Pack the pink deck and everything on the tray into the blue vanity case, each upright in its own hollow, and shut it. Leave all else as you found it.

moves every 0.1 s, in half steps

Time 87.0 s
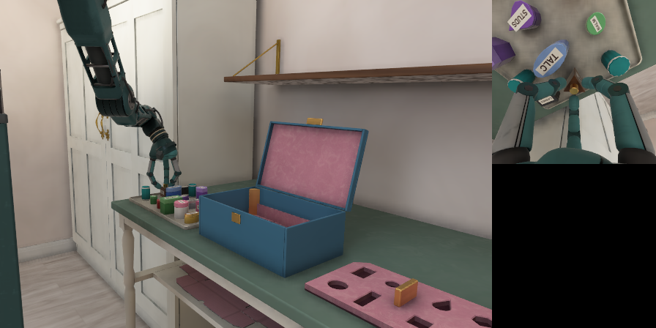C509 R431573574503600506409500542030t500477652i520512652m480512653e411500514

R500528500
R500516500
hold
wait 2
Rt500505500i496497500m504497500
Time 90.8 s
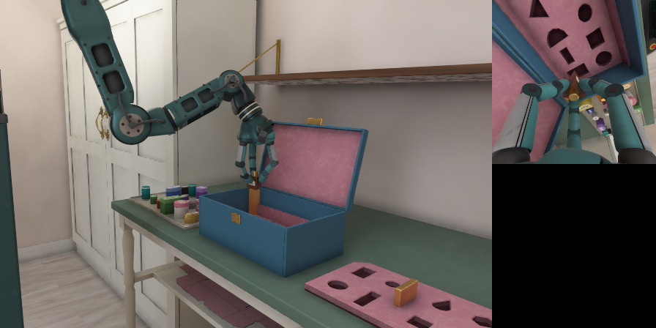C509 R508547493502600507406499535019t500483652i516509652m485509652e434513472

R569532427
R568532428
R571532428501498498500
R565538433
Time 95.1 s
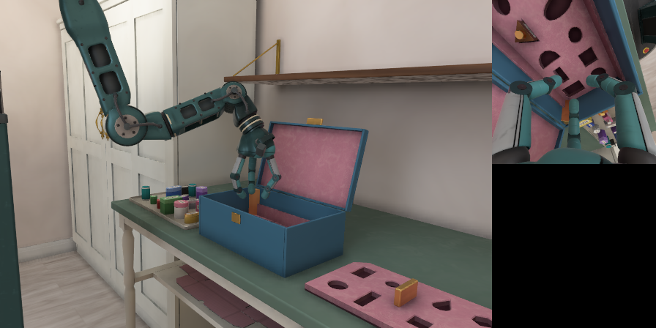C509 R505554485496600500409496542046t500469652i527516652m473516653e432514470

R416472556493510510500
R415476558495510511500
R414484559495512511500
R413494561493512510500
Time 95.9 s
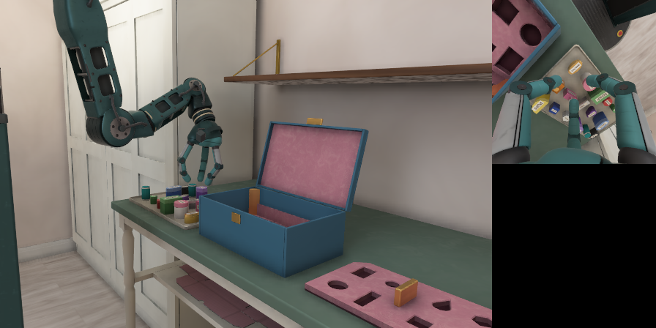C509 R469552508486599493416492553046t500469652i527516652m473516653e421515475

R425538550503498502500
R437550541499502504500
R462550527495508507500
R484542513493510507500
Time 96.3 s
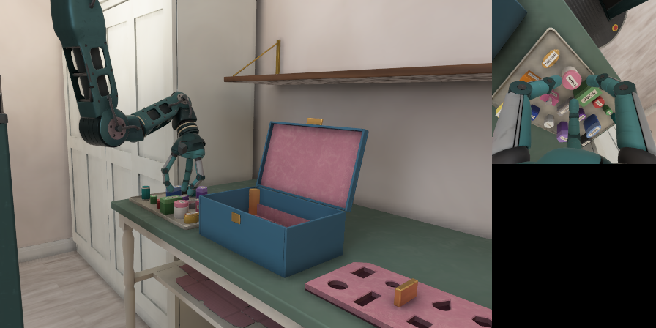C509 R456563517483598492417490555046t500469652i527516652m473516653e417516475

R497524505494508505500
hold
hold
hold
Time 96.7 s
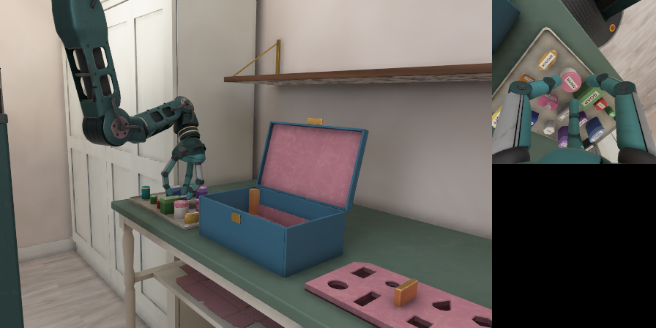C509 R455564518481598491419490558046t500469652i527516652m473516653e418515477

R500508500
R500520500502498501500
R501530498
R501534498
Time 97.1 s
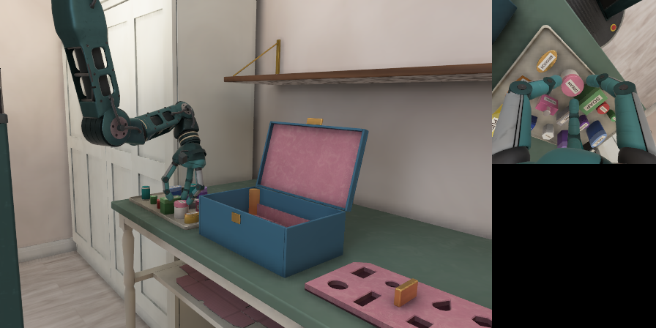C509 R456569518481598491419489557046t500469652i527516652m473516653e418515476

R500530500
R500524500
R500512500501500498500
R500504500
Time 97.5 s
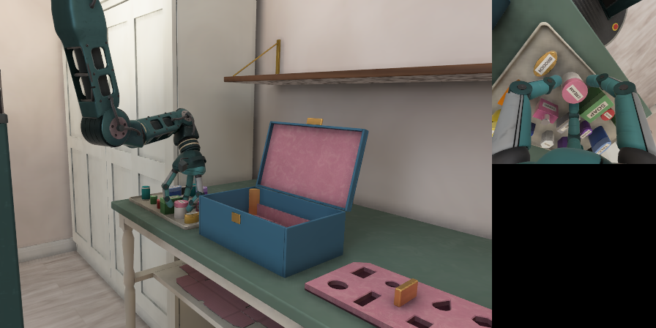C509 R456573517481598491419489557046t500469652i527516652m473516653e418515476

R500500500
hold
Rt500502500i498499500m503499500
Rt500504500i496498500m504497500
Rt500504500
Rt500504500i496498500m504497500
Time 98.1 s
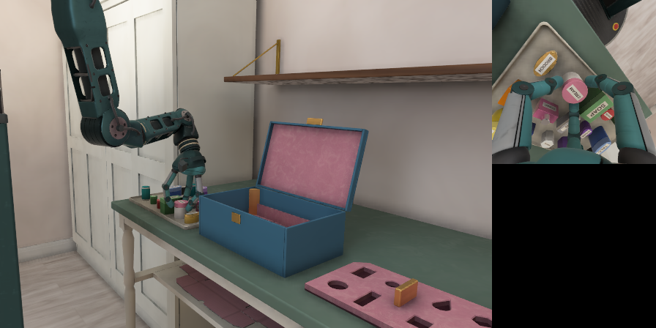C509 R456573518481598491418489557040t500472652i525514653m476514653e418515476

Rt500501500i499499500m502499500
Rt500503499i495497498m506497498
Rt500507498i490494496m510494496
Rt500508497i488493495m512493495
R500496500t500508497i489494496
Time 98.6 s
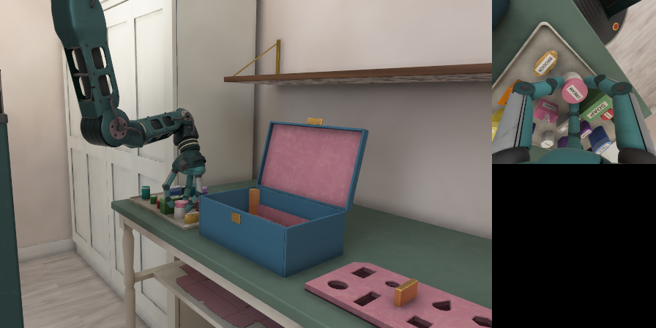C509 R456573518481598491418489557037t500473652i523513652m477513653e418515476

R501480498
R505460496
R519438484504500498500
R532424469506500495500
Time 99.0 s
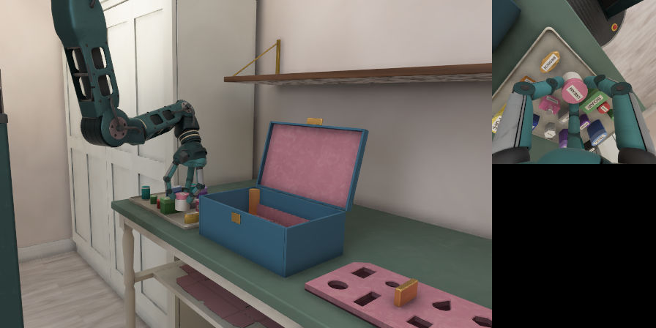C509 R456567517481598492418489557037t500473652i523513652m477513653e418516475

R544422455510500490500
R554422448512498486500
R558424443510498483500
R559426444506502477500
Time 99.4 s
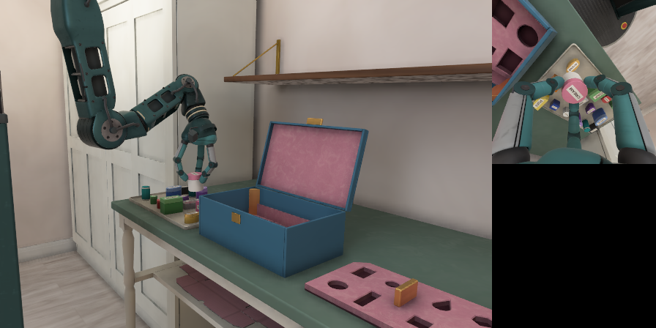C509 R469548506492600501417493555037t500473652i523513652m477513653e418516471

R563440442501510481500
R564460440497518490500
R562488444495526504500
R556518452494530515500
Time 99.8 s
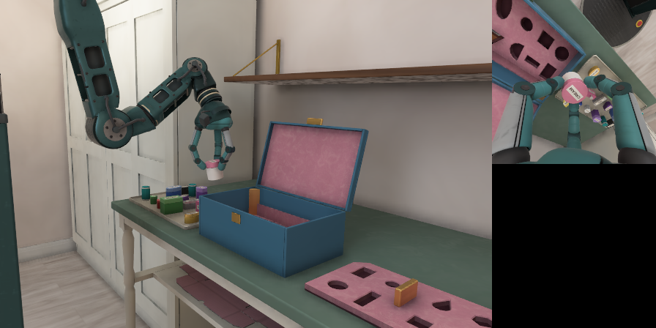C509 R482539493499600501424498565037t500473652i523513652m477513653e423515471

R540544467494530523500
R523562482494526523500
R515578489494522518500
R514584488496516512500
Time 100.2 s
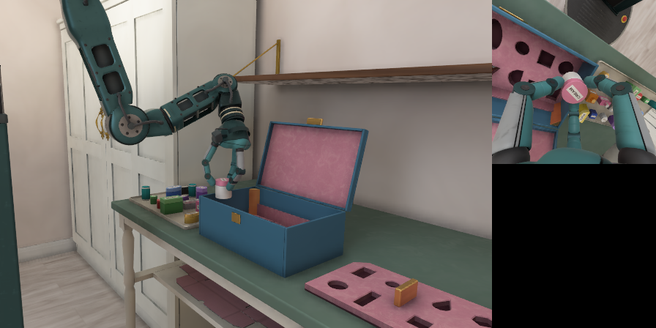C509 R488552487482598498440490579037t500473652i523513652m477513653e432513473

R509574491498508506500
R505556496
R501530498
R500510500
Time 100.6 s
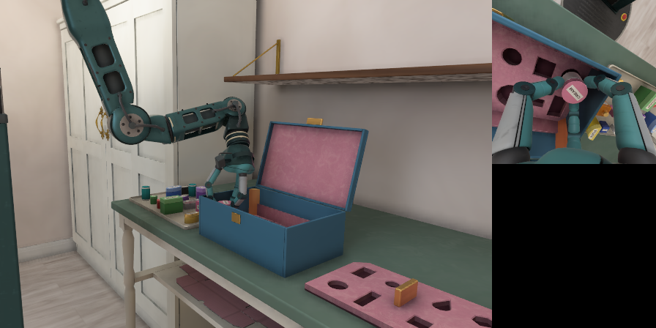C509 R490565486479598498443489581037t500473652i523513652m477513653e432513473

hold
hold
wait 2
R499504502499500502500
R497510500
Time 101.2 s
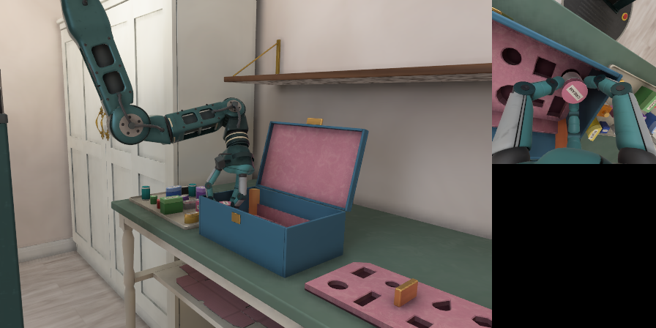C509 R490565486479598498443489581037t500473652i523513652m477513653e432513473

R499510502
R499510502
R500510500
R500514500
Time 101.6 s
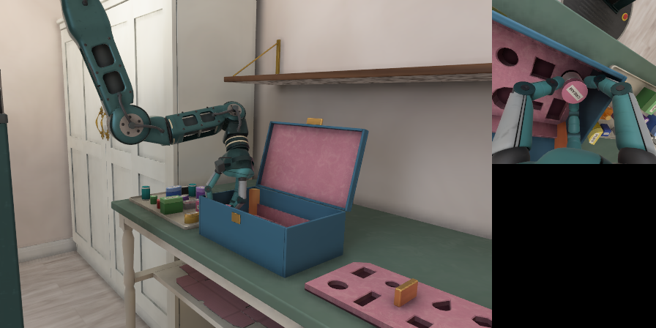C509 R489568486479598498443489581037t500473652i523513652m477513653e432513473

R500514500500502503500
R500514500
R500516500500500500500
R500516500
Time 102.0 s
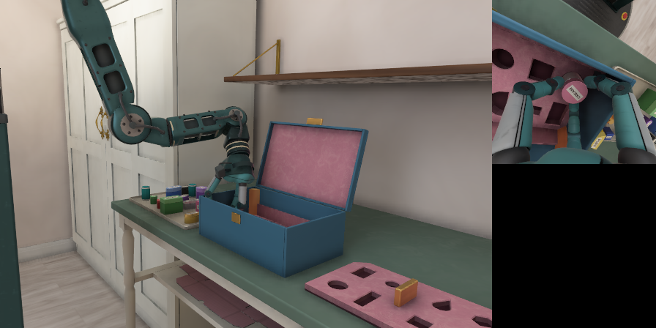C509 R489571486478597498443488582037t500473652i523513652m477513653e433513473

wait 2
R500500500
hold
Rt500506498i493496497m508495496
R500500500t500502499i498499499m503498499
Rt500499500i501500500m499500500
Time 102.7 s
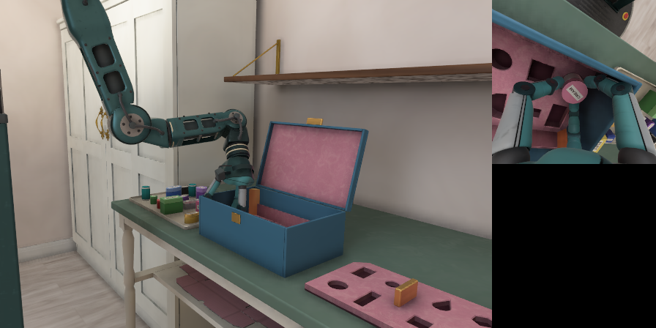C509 R489572486478597498443488582038t500473652i524514652m477514652e433513473

Rt500499500i501501500m499501500
R500494500t500498500i502501500m498501500
R500482500t500498500i502501500m498501500
R499468502t500498500i502501500
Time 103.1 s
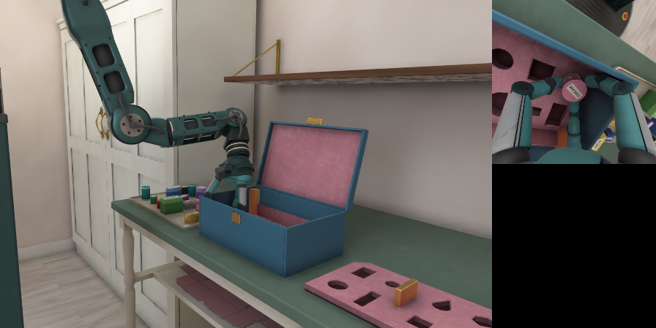C509 R489571486478597498443488582042t500471652i525515652m475515653e433513473

R496448502t500499500
R493430507501498498500m499501500
R482420514505494493500
R471422524508490489500
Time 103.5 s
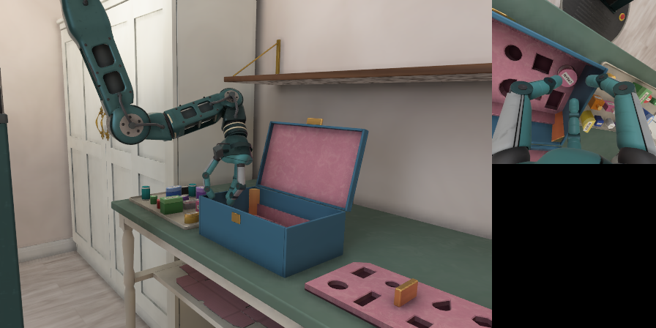C509 R488559488479598499442489581044t500470652i526515652m473515653e431513473

R460440533513486485500t500499500
R451464541518484481500
R443484550523488482500
R434496559526492487500
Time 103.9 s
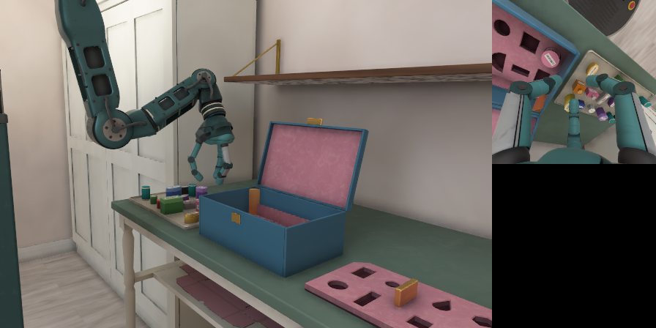C509 R480548496492599508433489573045t500469652i527515652m473516653e421516470

R428506564527498492500
R427514566526502499500
R428518567523506502500
R428518567520506502500
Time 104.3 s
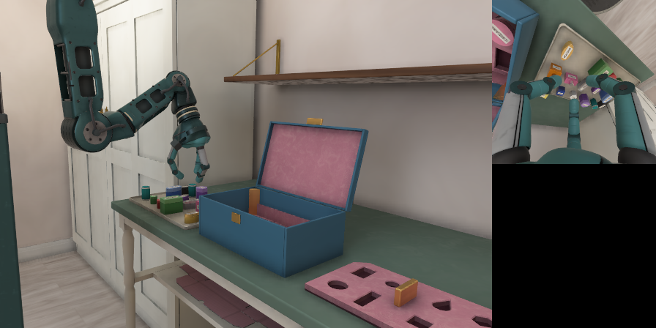C509 R464549510497596527431479570046t500469652i527515652m473516653e411517463

R428518567516506502500
R428520567513504502500
R433528563508504503500
R443538556500506503500
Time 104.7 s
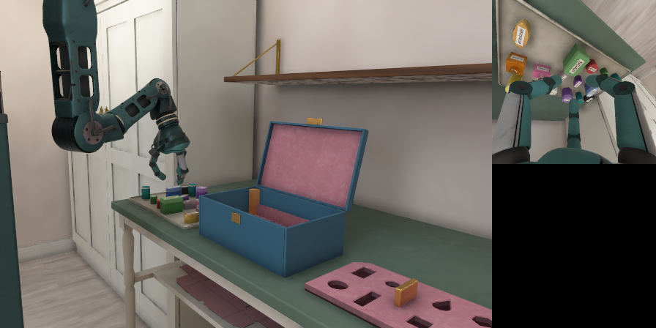C509 R447554526498593537435471570046t500469652i527515652m473516653e409517461

R465542536492508504500
R484538516489508505500
R497524505
hold
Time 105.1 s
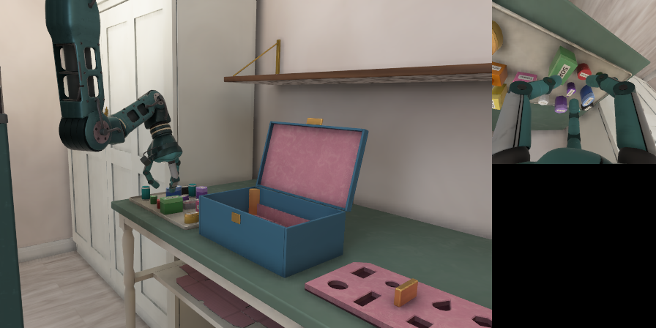C509 R442562531498595532439473575046t500469652i527515652m473516653e411517465

R501500498499500502500
hold
hold
Rt500494501i497499501m503498501
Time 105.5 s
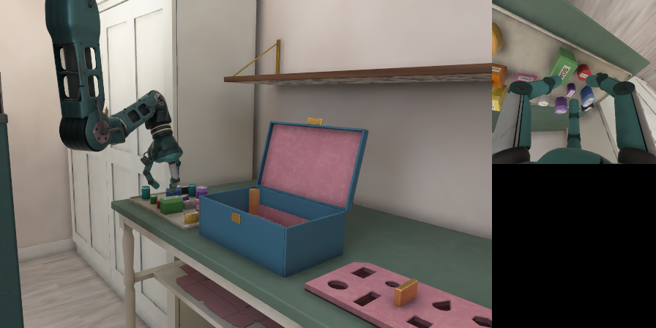C509 R442562531497595532439473575046t500469652i527515652m473516653e411517465

Rt500493501
Rt500493501
Rt500494500i497499501m503499501
Rt500494500m503498501
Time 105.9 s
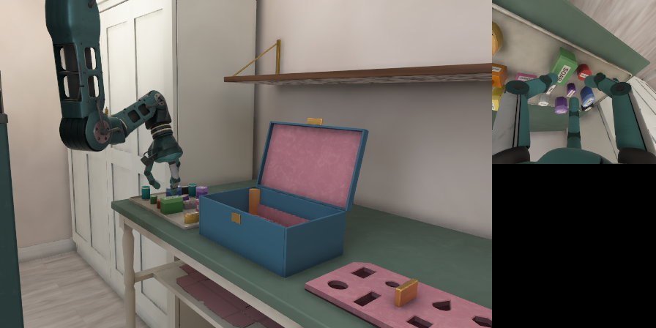C509 R442562531497595532439473575046t500462653i524514653m476514654e411517465

Rt500494499i497499500m503498500
Rt500494499i497498500m504498499
Rt500494500i497498500m505497499
Rt500494500i497498500
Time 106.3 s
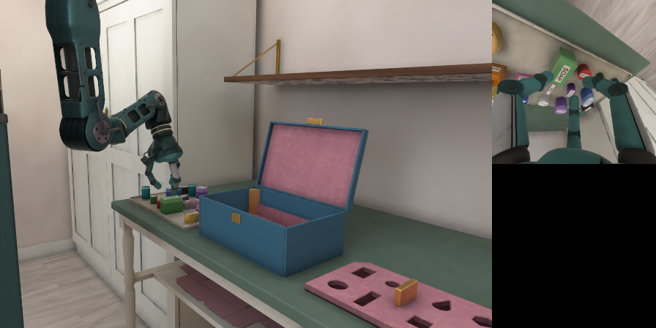C509 R442562531497595532439473575046t500454652i521512654m480512654e411517465

Rt500496500i496498499m504498499
Ri496498499m504498499
Ri496498499m504498499
Ri496498499
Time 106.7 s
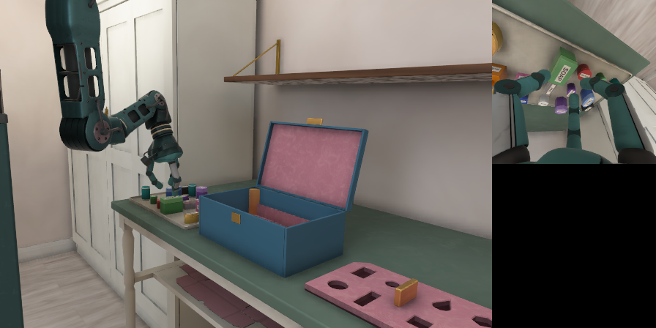C509 R442562531497595532439473575043t500450653i518510653m484509653e411517465

hold
hold
hold
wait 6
R499508502
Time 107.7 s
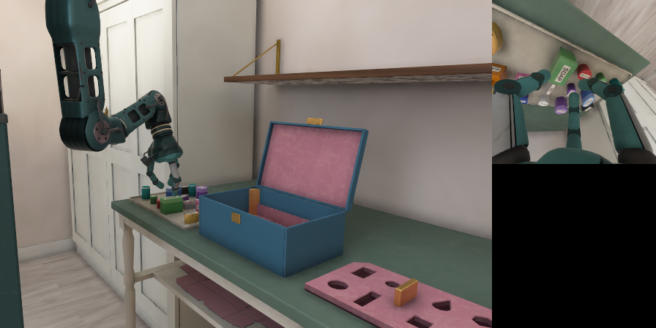C509 R442562531497595532439473575039t500450653i515508652m486508653e411517465

R499520502
R500534500
R500542500
R500540500
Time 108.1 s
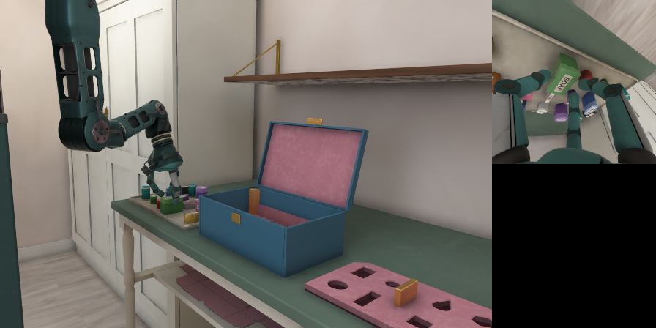C509 R442570531497595532439473575039t500450653i515508652m486508653e410517465

R498532499
R500518497
hold
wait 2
Rt500510500
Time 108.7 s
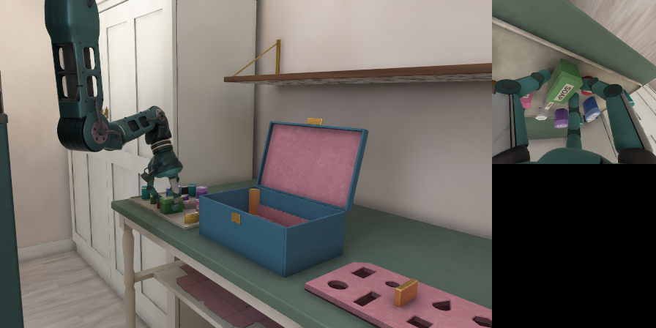C509 R442573531497595532439473575039t500450653i515508652m486508653e410517464

hold
Rt500510500
Rt500506500
Rt500508499i499499500
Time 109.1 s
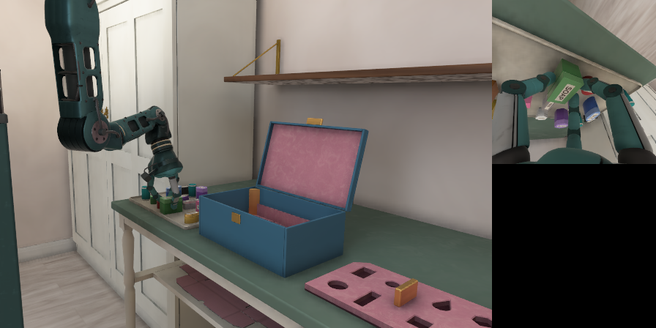C509 R442573531497595532439473575033t500458653i515508653m486508653e410517464

Rt500510499i498499500m501499500
Rt500512498i497498500
Rt500513497i496498499m502499499
Rt500512497i495497498m503498498
Rm504498497
